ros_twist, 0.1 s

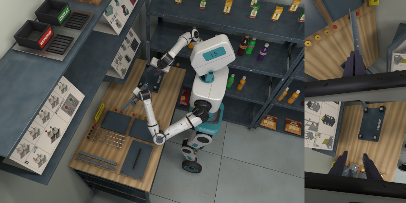R 445 36 407, 45 -23 -86, -89 -7 -45, 50. L 520 164 245, 40 -41 -82, 84 -20 51, 3. Base. Camera 97 1101 1727, 17 -52 -83, -95 -30 -1

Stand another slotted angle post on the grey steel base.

right_twist: {linear: {x: 0.000, y: 0.000, z: 0.000}, angular: {x: 0.00, y: 0.00, z: 0.00}}
right_gripper: {position: 0.050}
left_twist: {linear: {x: -0.057, y: -0.209, z: 0.073}, angular: {x: -0.57, y: 0.25, z: 0.52}}
left_gripper: {position: 0.000}
cmd_vel: {linear: {x: 0.000, y: 0.000}, angular: {z: 0.00}}
